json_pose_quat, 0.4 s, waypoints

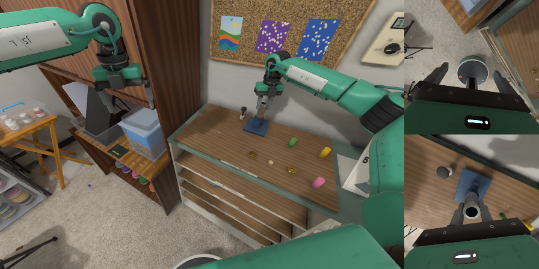R 678 -434 1001, 0 -1 -100, -18 -98 1, 35. L 570 121 1139, 0 0 -100, 0 -100 0, 110. Base. Camera 138 -18 1382, 72 -15 -68, -20 -98 0
{"right": {"position": [0.678, -0.434, 1.001], "rotation": [0.003, 0.996, -0.092, -0.001], "gripper": 0.035}, "left": {"position": [0.570, 0.121, 1.139], "rotation": [0.001, -1.000, 0.000, 0.001], "gripper": 0.110}, "base": [0.000, 0.000, 0.000]}

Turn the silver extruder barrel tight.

{"right": {"position": [0.677, -0.434, 1.001], "rotation": [0.006, 0.906, -0.422, 0.002], "gripper": 0.029}, "base": [0.000, 0.000, -0.001]}
